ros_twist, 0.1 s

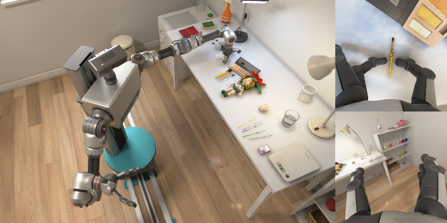R 423 -493 273, 96 26 -7, 25 -96 -13, 126, tips 0 -75 145, 23 74 147, 0 74 147, -23 74 147. L 581 736 2, 1 9 -100, -12 -99 -9, 16, tips 0 18 129, 23 -103 129, 0 -16 131, -23 -103 129. Base. Camera 746 -779 1308, -26 55 -80, 93 35 -6

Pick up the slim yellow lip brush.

right_twist: {linear: {x: 0.000, y: 0.000, z: 0.000}, angular: {x: 0.00, y: 0.00, z: 0.00}}
right_gripper: {position: 0.126}
right_thumb: {thumb_x: 0.000, thumb_y: 0.000, thumb_z: 0.000}
right_index: {index_x: 0.000, index_y: 0.000, index_z: 0.000}
right_middle: {middle_x: 0.000, middle_y: 0.000, middle_z: 0.000}
right_ring: {ring_x: 0.000, ring_y: 0.000, ring_z: 0.000}
left_twist: {linear: {x: 0.004, y: 0.001, z: -0.001}, angular: {x: 0.00, y: 0.00, z: 0.00}}
left_gripper: {position: 0.009}
left_thumb: {thumb_x: 0.000, thumb_y: 0.000, thumb_z: 0.000}
left_index: {index_x: 0.000, index_y: 0.000, index_z: 0.000}
left_middle: {middle_x: 0.000, middle_y: 0.019, middle_z: 0.001}
left_ring: {ring_x: 0.000, ring_y: 0.000, ring_z: 0.000}
cmd_vel: {linear: {x: 0.000, y: 0.000}, angular: {z: 0.00}}
